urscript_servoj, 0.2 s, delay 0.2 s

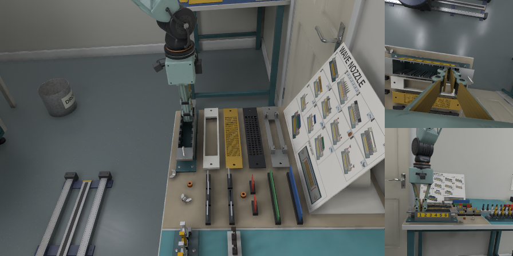R joints -35 55 86 0 38 35, 756 514 54, 0 0 -100, 0 100 0, 8. Torso joints 223. Camera 868 -335 766, -9 73 -67, 100 4 -9
servoj([-0.6164, 0.9675, 1.5032, -0.0017, 0.6674, 0.6145])
rq_move(243)
set_torso([0.223])

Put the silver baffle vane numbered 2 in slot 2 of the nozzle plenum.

servoj([-0.5982, 0.9197, 1.5095, -0.0026, 0.7163, 0.5161])
rq_move(232)
